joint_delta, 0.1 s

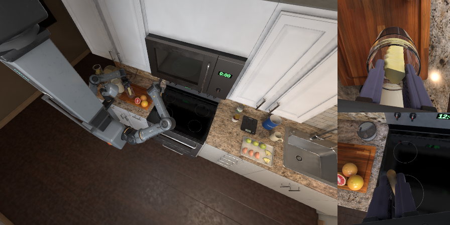R joints 140 50 -107 107 -72 14 -48, 551 -226 486, 58 21 -79, 34 -94 0, 11. L joints 116 26 -136 71 -65 32 -152, 609 301 202, 0 0 -100, -97 26 0, 30. Torso joints 594. Base. Camera -171 -707 1525, 44 25 -86, 44 -90 -3

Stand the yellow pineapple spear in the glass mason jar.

R500500500500500500500489 L478504502503518482508498 B500500500
